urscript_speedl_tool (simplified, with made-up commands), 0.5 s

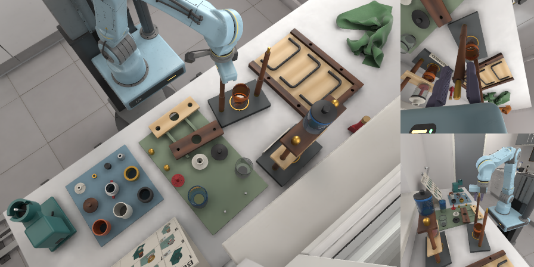R 25 779 498, 0 100 0, -29 0 96, 28. Base. Camera 1055, -5 93 35, 100 5 0

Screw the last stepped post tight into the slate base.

speedl(in_tool([0.020, -0.010, 0.000, -0.01, 0.00, -1.82]), a=5)
rq_move(154)
set_base([0.000, 0.000, 0.000])
